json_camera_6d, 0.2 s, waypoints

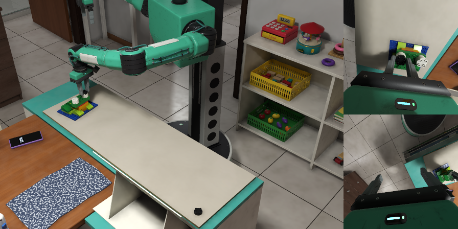R -451 -520 2238, 2 80 59, 51 50 -70, 110. L -430 -116 2045, 1 81 59, -58 48 -65, 31. Base. Camera 1224, -1 -81 -59
{"right": {"position": [-0.451, -0.520, 2.238], "rotation": [0.861, -0.316, 0.398, 0.508, 0.503, -0.699], "gripper": 0.110}, "left": {"position": [-0.430, -0.116, 2.045], "rotation": [0.812, 0.336, -0.478, -0.584, 0.483, -0.652], "gripper": 0.031}, "base": [0.000, 0.000, 0.000]}

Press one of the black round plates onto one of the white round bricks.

{"right": {"position": [-0.451, -0.520, 2.238], "rotation": [0.861, -0.316, 0.398, 0.508, 0.504, -0.699], "gripper": 0.110}, "left": {"position": [-0.429, -0.114, 2.045], "rotation": [0.812, 0.333, -0.480, -0.584, 0.484, -0.652], "gripper": 0.045}, "base": [0.000, 0.000, 0.000]}
